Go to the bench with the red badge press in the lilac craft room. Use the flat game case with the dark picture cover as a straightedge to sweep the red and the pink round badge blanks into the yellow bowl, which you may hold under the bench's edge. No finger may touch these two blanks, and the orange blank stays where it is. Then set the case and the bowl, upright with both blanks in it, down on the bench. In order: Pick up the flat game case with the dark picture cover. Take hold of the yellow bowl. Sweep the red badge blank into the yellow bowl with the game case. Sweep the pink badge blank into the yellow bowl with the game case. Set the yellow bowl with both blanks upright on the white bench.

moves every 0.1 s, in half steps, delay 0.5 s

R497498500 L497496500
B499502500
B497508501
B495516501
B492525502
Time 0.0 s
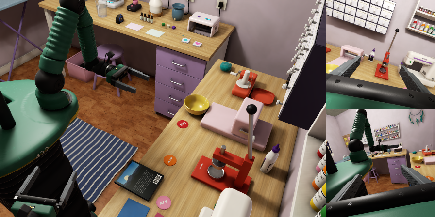C542 R429682372513507599599498487110e373617322 L490681486589507456456491411110e423599503

B489532503
B487539503
B485545504
L501500506 B483551504
B481555504
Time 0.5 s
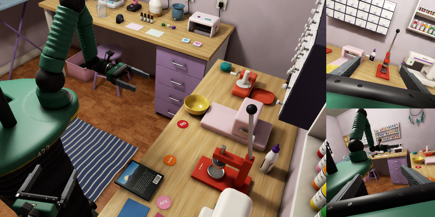C542 R430682377513506599599498487110e375617329 L491680491590507456457492410110e424599510

B479559505
B478562506
B478565506
B478566505
B478566505
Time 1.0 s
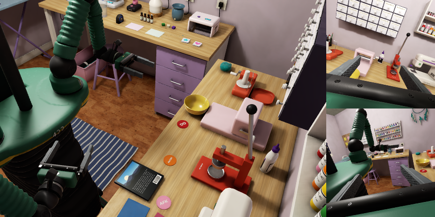C542 R438682406511507599599498489110e384617356 L498681521590507457458492410110e430599538

B478565506
B478563506
B479560505
B480557504
B482552504
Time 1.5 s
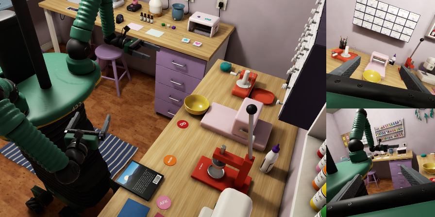C542 R448682444509507599600498491110e394617392 L505681560591507459460491409110e437599575

B484546504
B487540504
B489534503
B491526502
B493518502
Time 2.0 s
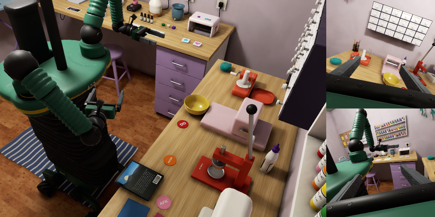C542 R457682483507507599600498493110e403617426 L511681600592507461462491408110e442599610

B496511501
hold
hold
hold
hold
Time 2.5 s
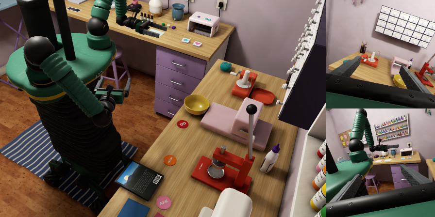C542 R460682498506507600600498494110e408617444 L514681616592507462462491408110e445599628

hold
hold
hold
hold
hold
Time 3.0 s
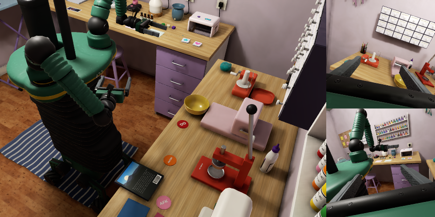C542 R460682498506507600600498494110e408617445 L513680616592507462462492408110e445599629

hold
R497514485490508497500 L515510497501500506460
R497530469478518492500 L537524497503500513460
R499538460473522488500 L550532493503500518460
R499540457471522488500 L554534488503500521460
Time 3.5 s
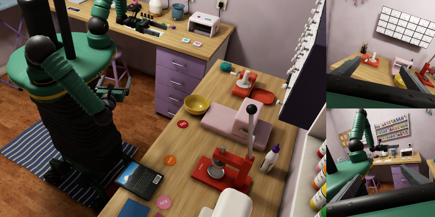C542 R460682499506507600600498494110e408617445 L514681616592507462462491408110e445599629

R500540456471522488500 L558534481505498519470
R500538456471522488500 L556532474505498519500
R499538455472522490500 L549528463503498518500
R499538455471524491500 L543524452503498518500
R499538455471524488500 L536524444503500521500
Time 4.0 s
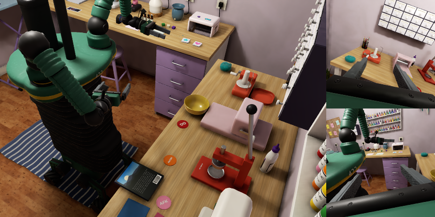C542 R460691490524526594597487479110e402612446 L525688614590520462463488408053e450599626

R499538455471522488500 L532522440503500521500
R499538452472522490500 L526522438505498519500
R499538452471522491500 L520522436505498519500
R497536453469524490500 L513522435505500519500
R499534455471524488500 L505522434503500521500
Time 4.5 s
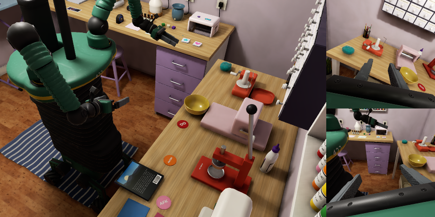C542 R461701479544543579590472466110e395606449 L537696604586534463466485407045e457598619

R499534455471522488500 L498524433503500521500
R499534452472522490500 L497526432503500521500
R499534452472524490500 L503528434505498522500
R499534452471524488500 L512530439504498524500
R496532452471522488500 L522530445504500524500
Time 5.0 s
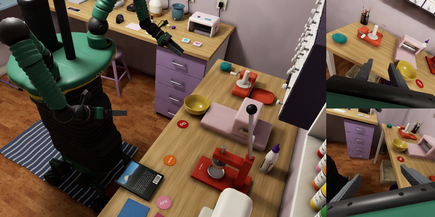C542 R461711467563556555578453458110e387604449 L543703587579551464469482407045e460595608

R496532452471522488500 L530530449505500522500
R497532453471524488500 L532530449505500522500
R497532453471524491500 L534530447504500524500
R497530451471524491500 L535530449502500523500
R497530451469524490500 L534530450503500521500
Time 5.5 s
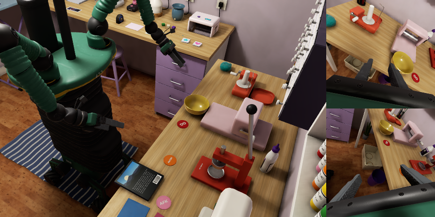C542 R461721454577559525563435458110e378609443 L545711570566567467474479406045e465596600

R494530451469524490500 L531530450505500522500
R494530451469524490500 L531528450505500522500
R494528451471524488500 L533528452503498521500
R494528451471524488500 L531528450503498521500
R494526454471522488500 L527524455503500518500
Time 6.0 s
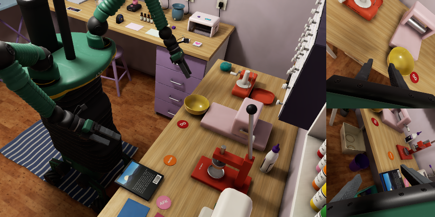C542 R461731440585552490547418466110e379620435 L555721555549582470479477405045e476603597

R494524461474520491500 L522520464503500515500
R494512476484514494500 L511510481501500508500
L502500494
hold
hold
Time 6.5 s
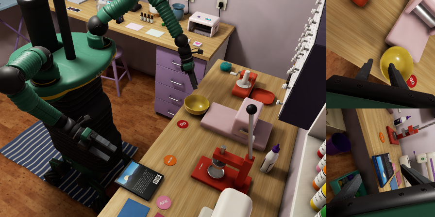C542 R460739428584539463534408479110e385641426 L563728543534590473484477404045e489618596

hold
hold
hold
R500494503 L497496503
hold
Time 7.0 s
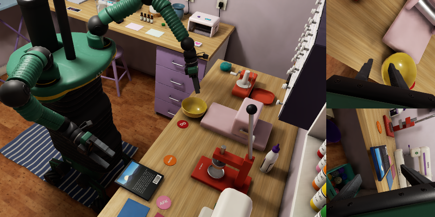C542 R459741425583535456530406484110e386647425 L565730540531591473484477404045e492622595

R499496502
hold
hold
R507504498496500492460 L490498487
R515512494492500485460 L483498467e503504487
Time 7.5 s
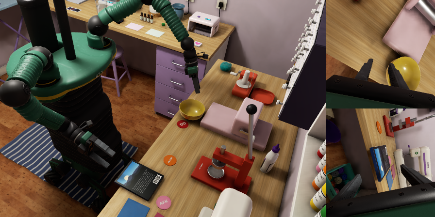C542 R459740425583535456531406484110e386647425 L565730540531591473484477404045e491621595

R522520492488500480460 L474500450
R526526491485502474460 L472506443
R530528489485502472465 L478518455
R533526486486502473500 L486534476
R540520484490502478500 L494542492
R544512482493500486500 L497542500
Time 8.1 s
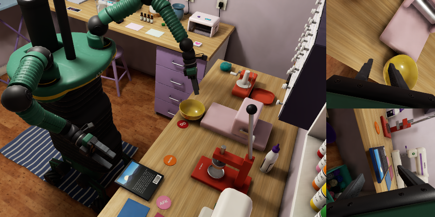C542 R463744424586522454519402490072e387657424 L561730533531591473485477404045e492621592

R541504482495500493500 L499538504
R534500484 L499532502
R519498490 L499518502
hold
L497496503
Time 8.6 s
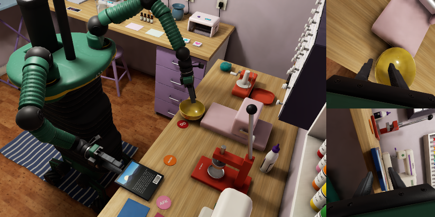C542 R472750420588501452501400499044e391679426 L559739527530591473485477404045e494625585

hold
hold
hold
R499498502500500500460 L499498502500500500460
R499498502500500500460 L499498502500500500460
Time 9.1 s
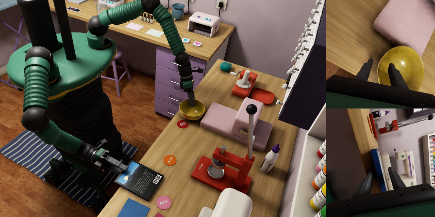C542 R477750417587500452500400500044e393680427 L559744527531591473484477404045e495627583

R499496502500500500463 L499496502500500500460
L499496502500500500472
hold
hold
L492494504
R497492500 L482490509
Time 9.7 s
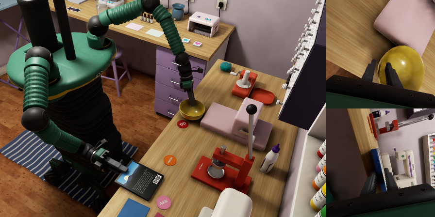C542 R477751417587500452500400500013e393680427 L559744528531591473485477404008e495627583

R497484500 L478484513
R497476503 L477476512
R497472503 L481470510
R499470502 L486468507
R499474502 L492474504
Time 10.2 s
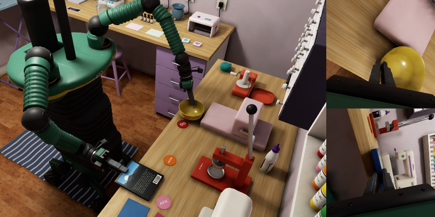C542 R477750417587500451500400500013e393679427 L558744528531592474485478404007e494626583

L495486503
hold
hold
R499496502
R502488504500498503500 L492496504
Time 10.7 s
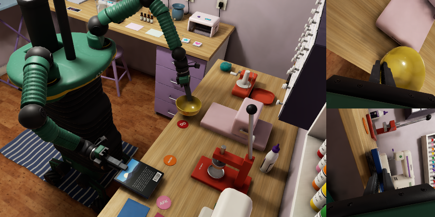C542 R477745417587501451501400500013e392674425 L554738530531592474484478404007e491620585

R507476511504492511500 L478496510
R514464517506488521500e502420494 L463496516
R520456522507486526500e504392498 L451496521
R525452526508484530500e512382510 L441496524499502502500
R528450526508482530500 L437498525
R532450527508482530500 L437500528
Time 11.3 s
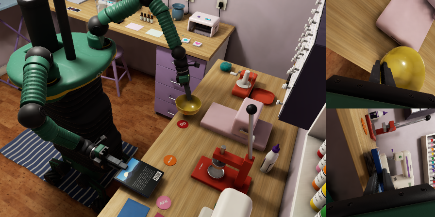C542 R478742418589504454504400499013e392670425 L552738531531591474485477404007e490618585

R536452525510482529500 L436500527
R539454528510482532500 L434500526
R544456534510482532500 L434502526
R551458545510484532500 L438514521
R558460556508486530500e551424582 L447530513
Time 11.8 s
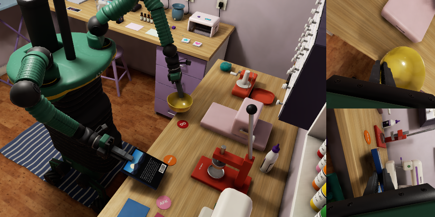C542 R485731424589532468532405494013e395638429 L538738537530591473484477404007e483610582

R561464567508488530500e565434594 L459544505
R565468575507490529500e565450594 L476556498
R563474584505494525500e562466588 L485562490
R559480588503496521500e558480583 L487562487
R554484592503498518500e555490580 L487560487
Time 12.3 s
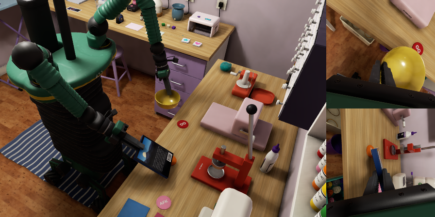C542 R496722432581557484556418492013e404613446 L523740542530591473484477404007e477605571

R551486592501498514500e551496576 L487560487e518562447
R548490595501500511500e548502571 L489556483
R547492597501502511500e543510564 L488550471e499558442
R545494595501502511500e540518549 L491538458500500500500e483548436
R545494595502502510500e539524538 L493518442e470530439
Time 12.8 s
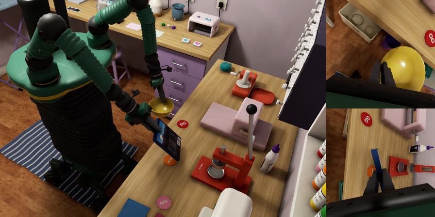C542 R513716453566575493575434492013e419604469 L518757540530592473484477404007e483619557

R545494593502502510500e539528535 L494502438e469512453
R543496588502502510500e541536529 L496494442e470506464
R539504569502502507500e538540516 L497492453e475504471
R530518538e535540505 L497494463
R521520512500500500500 L496494476
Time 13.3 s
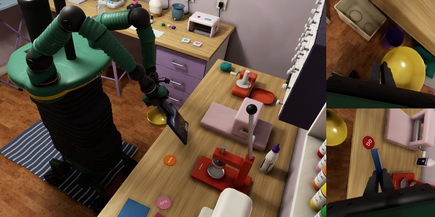C542 R527714478556583494582444491013e430607485 L516771533530592473484477404007e480632541

hold
hold
hold
L497496500498500499500
R497498500
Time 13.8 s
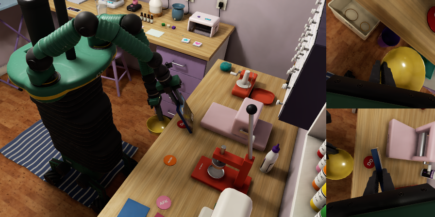C542 R538717495549587494586450489013e439616489 L516771520530592474484477404007e474633533

hold
R497498500
R497500500
R497504500
R497506500
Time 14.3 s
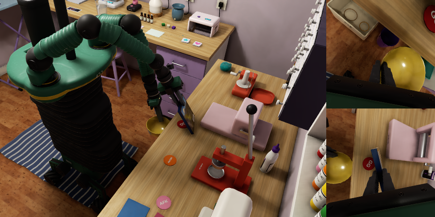C542 R538718495549587494586450489013e439616489 L516771519530592473484477404007e474633533

R497508500
R497508500
R494494501
hold
hold
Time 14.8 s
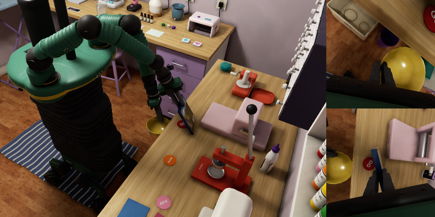C542 R538719495550587494586450489013e440617489 L516771519530592473484477404007e474633533

hold
hold
hold
R479496503500500500500
R459496505500500503500
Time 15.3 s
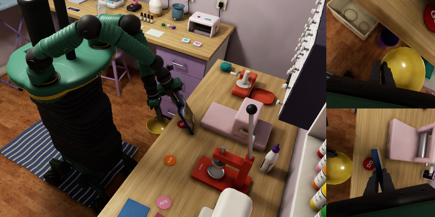C542 R538719495549587494586450489013e439617489 L516771519530592473484477404007e474633533

R441494508501500506500
R430494509501500506500
R430494509501502506500
R435494509501504506500
R448496509501508506500
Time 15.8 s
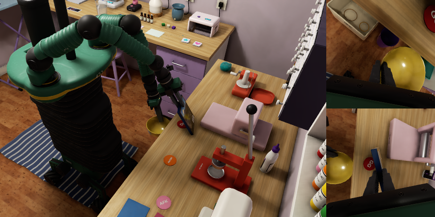C542 R535719496549587494586451489013e438614490 L516771519530592473484477404007e474633533

R458496509502514504500
R467496511500518503500
R473496511500518503500
R484496507
R493496502500504500500e501500511
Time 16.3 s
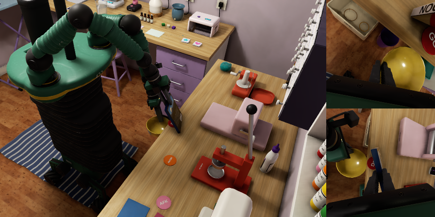C542 R520719498545589493588454487013e430605493 L516771519530592473484477404007e474633533

hold
hold
R506480490
R513466472
R513466443500504497500
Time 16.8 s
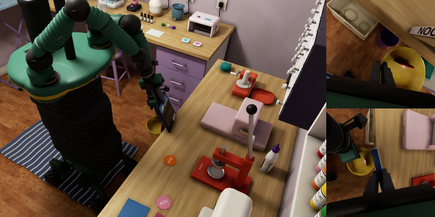C542 R513718500542590489587456476013e428603499 L516771519530592473484477404007e474633533

R508478416500508497500
R501488402498510496500
R495496397497512495500
R494498396497512495500
R492500394497512495500e500508466
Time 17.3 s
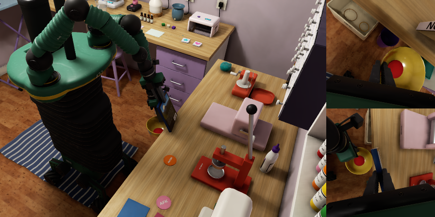C542 R516715496542590488587456476013e427602494 L516771519530592473484477404007e474633533

R494500396497512495500e500510466
R494500396497512495500e501514462
R496498395497512495500e501516459
R496498395497512495500e500520456
R495500397497512495500e502522454
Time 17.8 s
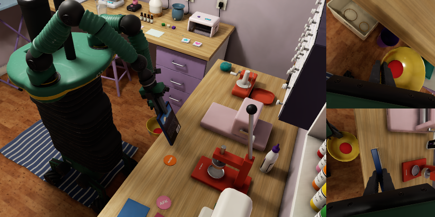C542 R516713469544588483582453468013e425603484 L516771519530592473484477404007e474633533

R495500397497512495500e500524453
R497498398497512495500e499528452
R497498398497512495500e495532446
R496498395497512495500
R497500398497510495500
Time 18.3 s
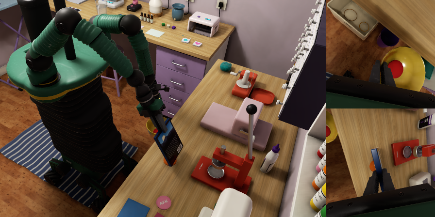C542 R515714441545586476576449460013e425607473 L516771519530592473484477404007e474633533

R498500402497510495500
R499504411497510495500
R507512438497508495500
R510520469
R509514492
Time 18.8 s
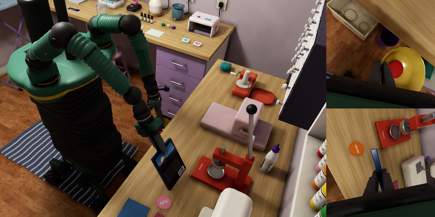C542 R515715413545583469569445454013e423615459 L516771519530592473484477404007e474633533

hold
hold
hold
hold
hold
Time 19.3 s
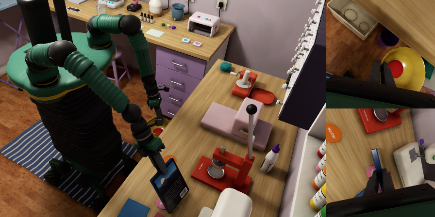C542 R517720396546582465565442450013e424624451 L515771519530592474484478404007e474633533

R497494503
hold
R496494505
hold
hold
hold
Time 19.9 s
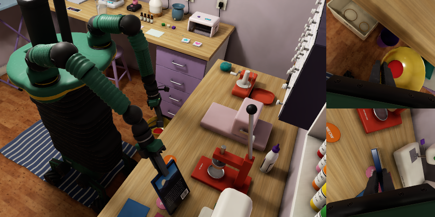C542 R517720396546581465565442451013e424624452 L515771519530592473484477404007e474633533

Le508502506
Le519496521
Le528494532
Le528496532
L495496493497510500500
L491496482497520500500
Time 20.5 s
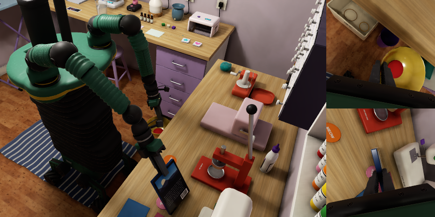C542 R516720396546581465565442451013e424624452 L515771519530592474484477404007e474633533

L486496473497528500500e501506498
L484496469500534500500
L483498465500538500500
L484496463498538499500
L481496463497536500500
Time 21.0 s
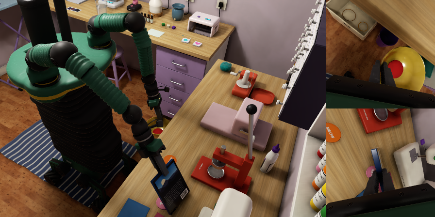C542 R516720396546581465565442451013e424624452 L515771516527591470475477406007e479632539

L480498462497536500500
L479498459497536500500
L477498459499538502500
L475498458499538502500
L475496458497536500500e541524547
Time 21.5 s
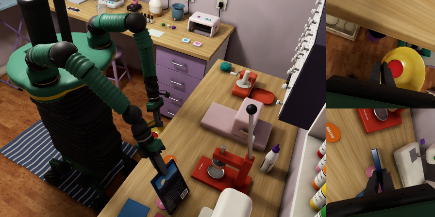C542 R516720396546581465565442451013e424624452 L510771506516592463445478420007e480633540

L473494448497534500500e518522515
L467496443497532500500e481518461
L450498438497522500500e460510438
L438496430500504500500e467510452
L444500440500488500500e513526500
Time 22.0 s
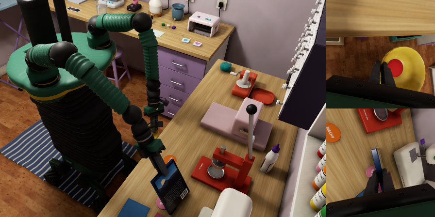C542 R516720396546581465565442451013e424624452 L505772496504592461423478441007e488636548

L455498460499480502500e553546552
L468494476497476503500e556552560
L473490470494470501500e529546527
L465492458497468500500e502538488
L459492443499464502500e485538464
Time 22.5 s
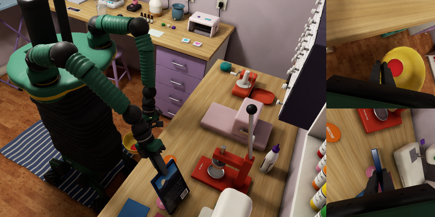C542 R516720396546581465565442451013e424624452 L493772478500592460416478450007e484640541

L458494431499464502500
L461494425499464502500
L462492421499464502500
L463492417497464500500
L461492415497464500500
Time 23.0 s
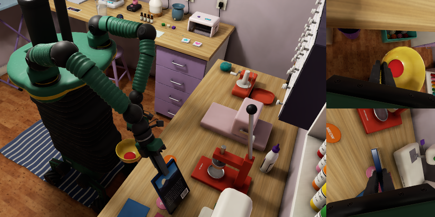C542 R516719396546581465565442451013e424624452 L484772466512592462436478426007e490651545

L465492426497468500500
L470492439497474500500
L481492461497484500500
L493492484
hold
